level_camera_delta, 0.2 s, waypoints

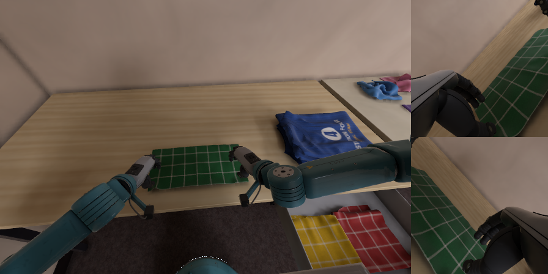R 108 478 285, -9 96 27, -32 -28 91, 41, tips 15 19 124, 21 75 125, 4 74 125. L -172 479 252, 4 96 28, -14 28 -95, 40, tips 15 -19 124, 21 -75 126, 4 -74 125. Base. Head -6 49. Camera 1329, 0 75 66, 100 0 0

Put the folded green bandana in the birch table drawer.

R500499501500499500502t500499500i500501500m500501500 L500499500500501500502t500501500i500499500m500499500 B500500500
